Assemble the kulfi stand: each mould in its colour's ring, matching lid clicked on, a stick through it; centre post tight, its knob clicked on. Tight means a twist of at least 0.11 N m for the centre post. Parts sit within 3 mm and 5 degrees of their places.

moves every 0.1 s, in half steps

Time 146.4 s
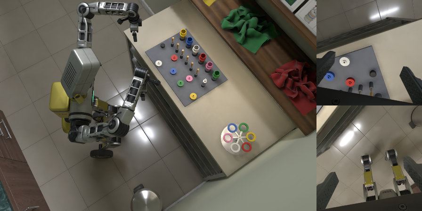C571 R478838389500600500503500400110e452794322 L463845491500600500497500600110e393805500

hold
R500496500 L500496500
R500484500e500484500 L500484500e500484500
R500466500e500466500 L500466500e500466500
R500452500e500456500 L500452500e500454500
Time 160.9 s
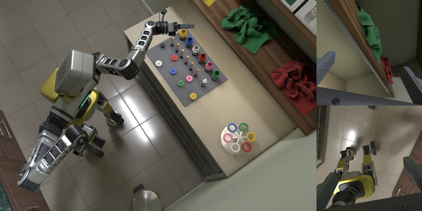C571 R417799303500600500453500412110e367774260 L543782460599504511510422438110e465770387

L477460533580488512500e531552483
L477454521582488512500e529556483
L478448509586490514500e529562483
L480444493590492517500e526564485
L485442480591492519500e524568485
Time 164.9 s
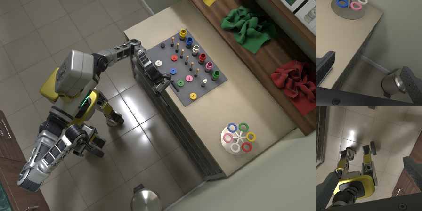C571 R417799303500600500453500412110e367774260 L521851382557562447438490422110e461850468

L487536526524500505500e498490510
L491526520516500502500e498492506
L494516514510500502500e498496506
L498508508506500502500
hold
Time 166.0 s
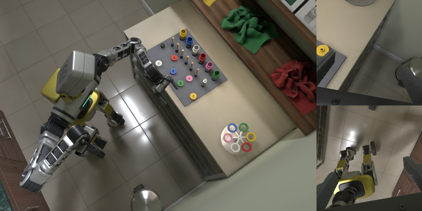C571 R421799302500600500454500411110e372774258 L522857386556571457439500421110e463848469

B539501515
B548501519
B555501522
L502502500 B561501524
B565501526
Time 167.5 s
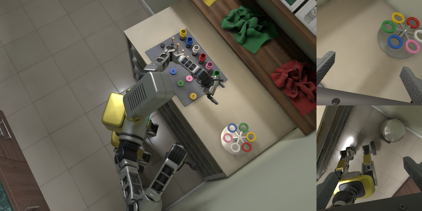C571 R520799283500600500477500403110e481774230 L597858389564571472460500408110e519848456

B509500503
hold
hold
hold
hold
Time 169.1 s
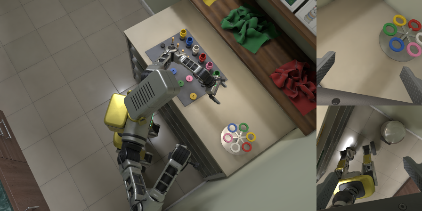C571 R522799283500600500477500403110e484774229 L598857390565571472460500408110e520848455

L499500522500502500493
L497502545501506503479
L496504573501510503500e444474536
L494508592501512503485e432492529
L493516602503512503500e434512516
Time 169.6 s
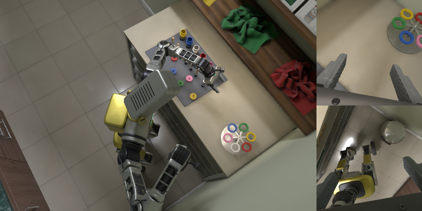C571 R522799283500600500477500403110e484774229 L597859407561572468454500411074e509844462

L493522607503512503494e445528501
L493532609505514504500
L493540607505514504494
L493548602503514503500
L494554596503514503497
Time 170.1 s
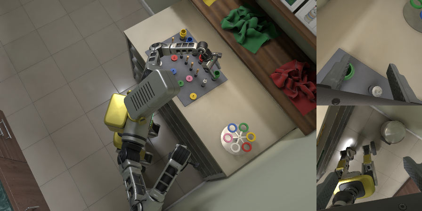C571 R522799283500600500477500403110e484774229 L595869435554575462443500418059e498850461

L494550581503512503500
L495540564503508503500
L497528540503506503500
L499514522
L500506509
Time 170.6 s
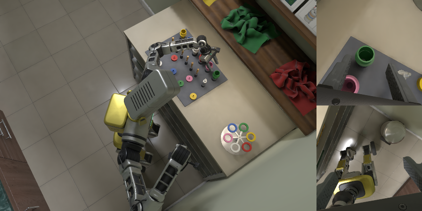C571 R522799283500600500477500403110e484774229 L594876447550577460437500422059e497851461

hold
hold
hold
L505516498
L511532496
L517546492
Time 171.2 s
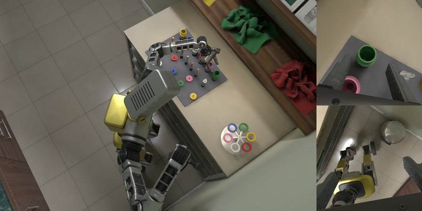C571 R522799283500600500477500403110e484774229 L595880447550577460438500422059e497852461

L521552488
L525550483
L526542481
L521530483
L514520489
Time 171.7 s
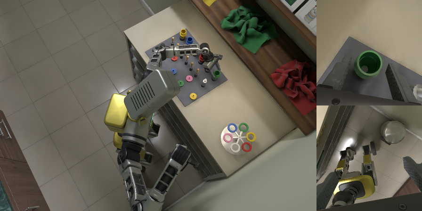C571 R522799283500600500477500403110e484774229 L601892443550577460437500422059e502854458

L507512494
hold
hold
L500498500498500499467
hold
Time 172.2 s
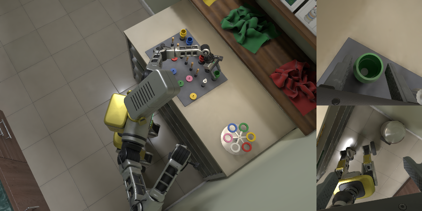C571 R522799283500600500477500403110e484774229 L602893442550577460438500422041e503855458

L500500500500500500500
hold
L500498500
L500482500
L501462498
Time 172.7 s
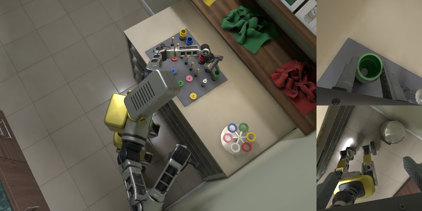C571 R522799283500600500477500403110e484774229 L602892442550577460438500422036e503854458

L503442493e505484509
L507436479
L522450451
L535470423
L541484409
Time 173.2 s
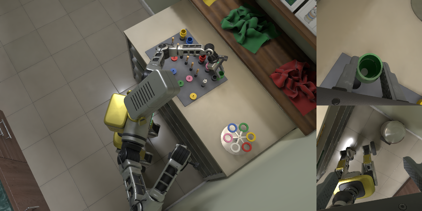C571 R522799283500600500477500403110e484774229 L607879432550577460438500422036e508850459

L543490405e554512472
L544492403e557522462
L542494403e560522455
L541492404e561522448
L543492405
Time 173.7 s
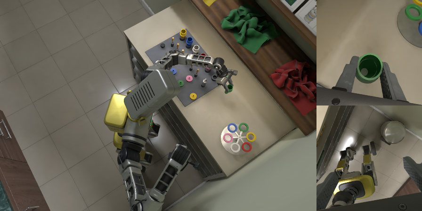C571 R522799283500600500477500403110e484774229 L618877406550577460437500422036e524854449

L544492403
L542492403
L541492404
L543494405
L543494405
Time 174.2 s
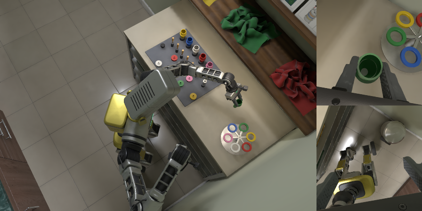C571 R522799283500600500477500403110e484774229 L630875381550577460437500422036e541856431

L540494406
L534496421
L525498439
L516498464
L508500482
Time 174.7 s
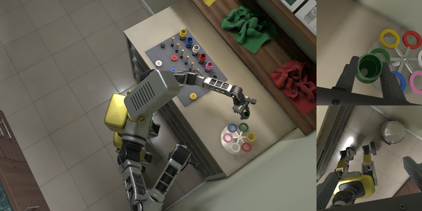C571 R522799283500600500477500403110e484774229 L638874362550577460437500422036e550853416

L503500493
hold
hold
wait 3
L499500502
hold
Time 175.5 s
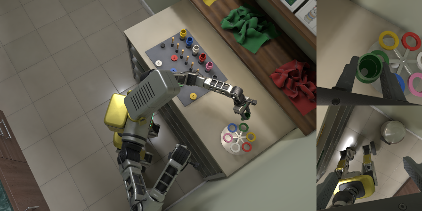C571 R522799283500600500477500403110e484774229 L639874361550577460437500422036e550853415

hold
hold
L503502484
L504504467501500498500
L508508449e508502458
L508512442
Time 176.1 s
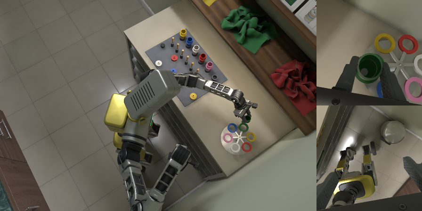C571 R522799283500600500477500403110e484774229 L640875355550576460437500422036e552853410

L507524455
L504538477
L501548494
L500552500
L500544500
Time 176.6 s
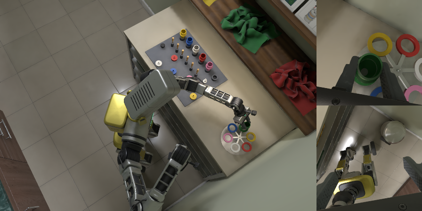C571 R522799283500600500477500403110e484774229 L641885349550577460437500422036e551856405

L498534499
L498526499
L500522500
L502518501
L500516500
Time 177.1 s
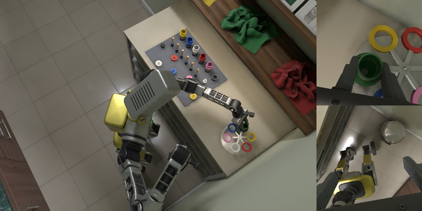C571 R522799283500600500477500403110e484774229 L641892348551576460437501422036e550858404

L500510500
hold
hold
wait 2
L500502500500500500515
hold
